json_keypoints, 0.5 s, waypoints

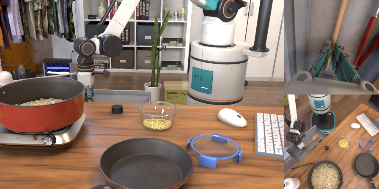R 704 -164 30, 0 -1 -100, 70 72 -1, 11. Camera 1310 815 503, -64 -68 -35, -73 68 1
{"arm": {"points": [704.0, -163.3, 149.8, 692.8, -175.3, 29.9, 714.5, -153.1, 29.6]}}

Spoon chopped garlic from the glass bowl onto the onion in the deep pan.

{"arm": {"points": [700.8, -147.0, 270.0, 699.9, -155.2, 149.9, 714.6, -141.6, 150.5]}}
